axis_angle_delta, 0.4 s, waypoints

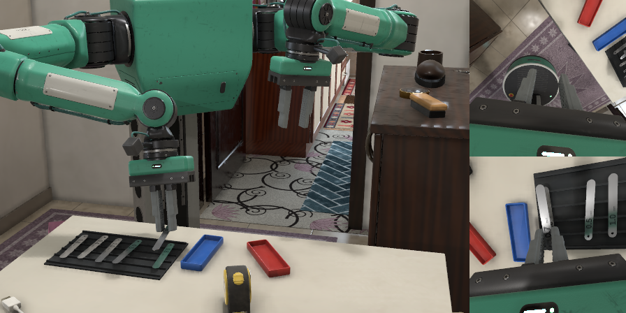R 607 -272 55, 32 -8 -94, -61 -78 -14, 12. L 597 2 213, -3 -11 -99, -4 -99 11, 36. Camera 1596 -636 514, -85 43 -30, 46 89 -1

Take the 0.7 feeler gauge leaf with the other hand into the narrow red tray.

right position: 3.5 7.8 3.1; rotation: 0.84 -0.38 0.40 25.9; gripper: 0.9
left position: 3.1 -3.2 -2.2; rotation: -0.93 0.17 -0.32 11.4
